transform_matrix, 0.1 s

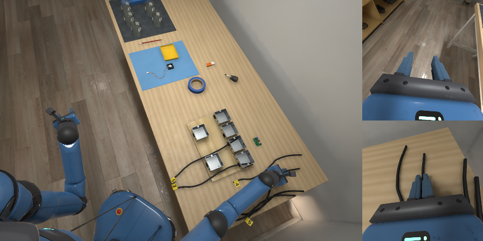R 751 -581 18, 64 -52 -57, -63 -78 0, 7. L 377 506 161, 35 74 -57, 91 -42 0, 48. Base. Camera 278 -146 1048, 38 17 -91, 51 -86 6
right matrix: 0.446 -0.626 0.640 0.751 -0.353 -0.780 -0.517 -0.581 0.822 0.004 -0.569 0.018; gripper: 0.007
left matrix: 0.239 0.907 0.347 0.377 0.519 -0.421 0.744 0.506 0.821 0.002 -0.571 0.161; gripper: 0.048
base: 0.000 0.000 0.000

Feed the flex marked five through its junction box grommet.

right matrix: 0.447 -0.626 0.639 0.751 -0.354 -0.780 -0.516 -0.581 0.822 0.004 -0.570 0.018; gripper: 0.000
left matrix: 0.239 0.907 0.347 0.378 0.518 -0.421 0.744 0.506 0.821 0.002 -0.571 0.162
